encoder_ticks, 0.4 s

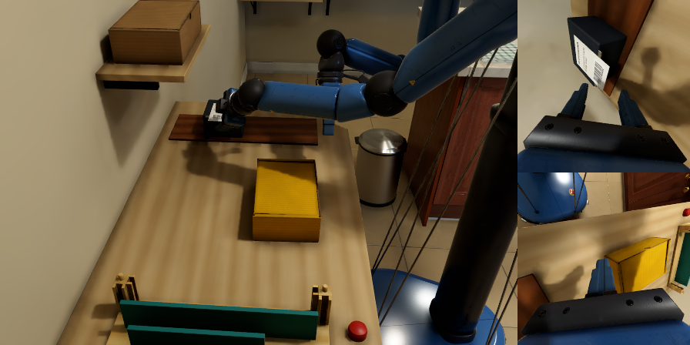R joints -10 -9 124 28 -104 27, 370 -61 128, 5 47 -88, 10 88 47, 0. L joints -27 35 51 38 -46 14, 652 -190 112, 37 -69 -62, 11 70 -71, 56. Torso joints 831. Base. Camera 632 1013 755, -6 -82 -57, -100 7 0
1930,1942,3459,2363,863,2350,0,1738,2442,2629,2475,1520,2204,56,831,0,0,2048

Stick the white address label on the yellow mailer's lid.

1931,1942,3459,2363,863,2349,0,1709,2474,2552,2483,1573,2197,56,831,0,0,2048
